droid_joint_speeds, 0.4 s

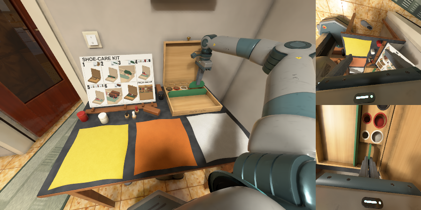R joints 119 62 -122 74 -76 88 -65, 615 -591 75, 0 0 -100, 95 -30 0, 5. L joints 116 60 -86 87 128 -99 -50, 566 336 282, 1 -50 -87, 100 1 0, 128. Torso joints 466. Head -26 41. Camera 130 -37 459, 67 -33 -66, -43 -90 0

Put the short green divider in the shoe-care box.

[-0.01, 0.00, 0.00, 0.01, 0.00, -0.01, 0.00, 1.00, 0.00, 0.00, 0.00, 0.00, 0.00, 0.00, 0.00, 0.00, 0.000, 0.00, 0.00]
